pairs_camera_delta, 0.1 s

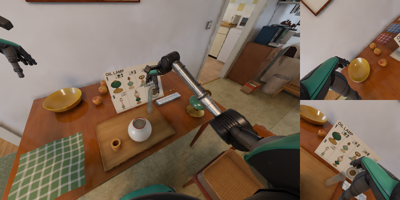R 14 -83 630, -1 72 69, -54 -58 60, 96, tips 15 -10 124, 21 102 125, 4 104 125, -13 105 121, -28 103 103. L -535 -139 458, -1 72 70, 34 66 -67, 96, tips 15 12 123, 21 -106 124, 4 -106 125, -13 -107 122, -28 -104 102. Base. Head -15 41. Camera 627, 2 -72 -70

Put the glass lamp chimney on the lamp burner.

R: position x=-8 y=+9 z=+8 rotation rx=+0.5 ry=-2.1 rz=-1.5 thumb thumb_x=+0 thumb_y=+1 thumb_z=+1 index index_x=+0 index_y=+1 index_z=+0 middle middle_x=+0 middle_y=+0 middle_z=+0 ring ring_x=+0 ring_y=+0 ring_z=+0 little little_x=+0 little_y=+0 little_z=+0 | L: position x=+1 y=+0 z=+0 | base forward=+0 left=+0 turn_left=+0.0
